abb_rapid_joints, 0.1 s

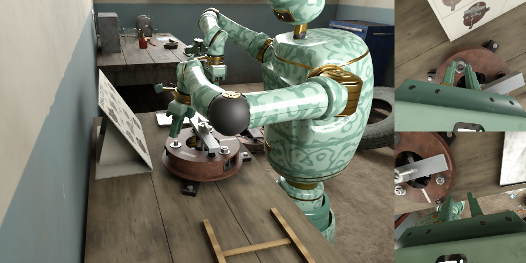R joints 129 43 -101 137 -101 97 -128, 345 -145 209, 1 0 -100, 15 -99 0, 34. L joints 101 24 -88 108 108 -101 86, 498 33 147, 23 -12 -97, -50 -87 -1, 23. Torso joints 245. Base. Camera 530 916 582, -11 -89 -44, -99 11 2
T_ROB_R: MoveAbsJ [129.1,42.6,-101.1,136.6,-100.8,97.1,-127.8], vmax, fine, tool0;
T_ROB_R: g_MoveTo 34.2;
T_ROB_L: MoveAbsJ [100.6,23.9,-87.6,108.1,108.1,-101.0,86.0], vmax, fine, tool0;
T_ROB_L: g_MoveTo 23.1;
Set_torso [245.0];
Set_base [0.0,0.0,0.0];

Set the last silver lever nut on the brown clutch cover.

T_ROB_R: MoveAbsJ [129.1,42.7,-101.1,136.7,-100.8,97.1,-127.7], vmax, fine, tool0;
T_ROB_L: MoveAbsJ [99.8,23.5,-88.2,108.7,107.1,-100.5,86.8], vmax, fine, tool0;
T_ROB_L: g_MoveTo 0.2;
